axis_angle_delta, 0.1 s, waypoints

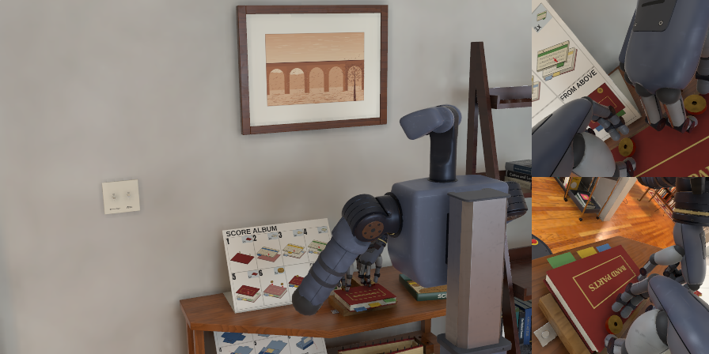R 496 -9 71, 0 0 -100, -42 91 0, 31, tips 15 24 124, 24 70 126, 6 69 125, -10 40 66, -21 39 59. L 493 101 72, 0 0 -100, -100 -4 0, 31, tips 15 -24 124, 24 -69 126, 6 -69 125, -10 -40 66, -22 -39 59. Base. Camera -1315 901 886, 94 -27 -20, -28 -96 -3

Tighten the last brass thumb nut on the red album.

right position: 0.1 -0.1 -0.2; rotation: 0.21 0.45 -0.87 0.7; thumb: 0.0 0.0 0.0; middle: 0.0 0.0 0.0; ring: 0.0 0.0 -0.1; little: -0.1 0.0 0.0
left position: 0.0 -0.1 -0.2; rotation: -0.05 0.54 -0.84 0.3; gripper: 2.1; thumb: 0.0 -0.4 0.0; index: 0.0 0.7 0.0; middle: 0.0 0.4 0.0; ring: 0.0 -0.1 0.0; little: 0.1 0.1 0.0
base: 0.0 0.0 0.0
